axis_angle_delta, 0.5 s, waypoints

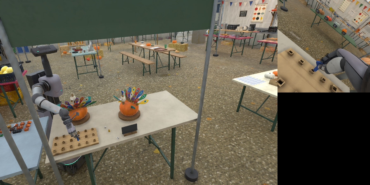R 683 -374 113, 17 18 -97, 71 -70 -1, 0, tips 12 34 104, 18 46 105, 5 46 105, -9 35 49. Base. Camera 1556 -1067 936, -38 82 -43, 91 40 -5

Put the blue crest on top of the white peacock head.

position: -4.3 9.3 10.7; rotation: -0.02 0.43 0.90 30.5; thumb: 0.5 3.2 -1.9; index: -0.2 -1.7 -0.8; middle: -0.1 -1.6 -1.0; ring: 0.0 0.1 -0.2
base: 0.0 0.0 0.0
